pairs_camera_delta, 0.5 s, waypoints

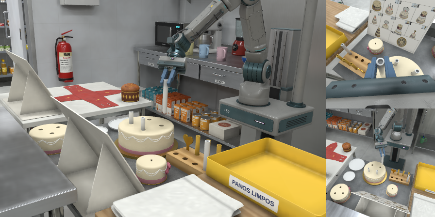R 10 -101 1273, -28 79 -55, -94 -13 30, 17. Base. Camera 557, 2 -96 -29

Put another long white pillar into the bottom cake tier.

position x=-10 y=+40 z=+28 rotation rx=+0.5 ry=+0.4 rz=+0.1 grip=-17 | base forward=+0 left=+0 turn_left=+0.0
